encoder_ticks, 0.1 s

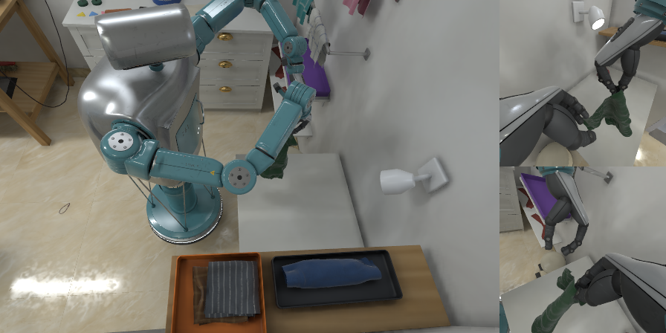R joints 87 -1 -59 76 65 -96 29, 489 76 356, -29 -11 -95, 72 64 -29, 0, tips 15 41 125, 22 51 126, 4 48 125. L joints -44 123 45 112 121 -37 38, 467 181 343, -33 -50 -80, -94 22 25, 25, tips 15 -27 124, 21 -67 125, 4 -67 125. Torso joints 299. Base. Camera 427 -540 1079, -5 51 -86, 97 23 8
3034,2032,1376,2913,2787,954,2383,0,15,41,125,22,51,126,4,48,125,1546,3452,2560,3318,3421,1628,2476,25,15,-27,124,21,-67,125,4,-67,125,299,0,0,2048

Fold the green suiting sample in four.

3072,2028,1333,2876,2845,971,2291,0,17,60,117,20,37,121,5,43,122,1539,3410,2568,3313,3451,1613,2448,24,15,-27,124,21,-66,126,4,-67,125,299,0,0,2048
